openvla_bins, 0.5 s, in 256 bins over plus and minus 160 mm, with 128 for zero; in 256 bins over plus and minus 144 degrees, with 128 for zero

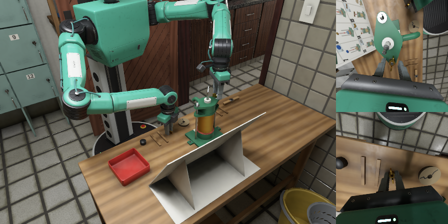R 4 93 1152, 3 80 59, 58 -50 64, 17. L 217 -79 1032, 4 81 59, -20 -57 80, 36. Base. Camera 768, -3 -81 -59

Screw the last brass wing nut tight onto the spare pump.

135 69 94 129 142 138 22 139 86 124 128 126 127 102 128 128 128
